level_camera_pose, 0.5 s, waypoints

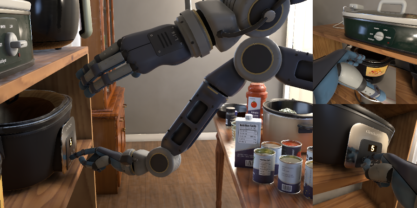R -194 376 875, -81 56 -17, -49 -48 73, 0, tips 28 65 80, 24 90 103, 5 34 53, -8 32 49. L -65 74 525, -62 58 52, 66 4 75, 81, tips 13 10 103, 18 -89 104, 3 -89 105, -11 -90 102. Camera 1330, 0 22 98, 100 1 0
R451594469419556483451452573000t500500500i500500500m500500500r500500500 L484518381438558552566504575081t500500500i500500500m500500500r500500500

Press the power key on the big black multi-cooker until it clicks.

R467594469420557482450453572000t500501500i501502499m500500501
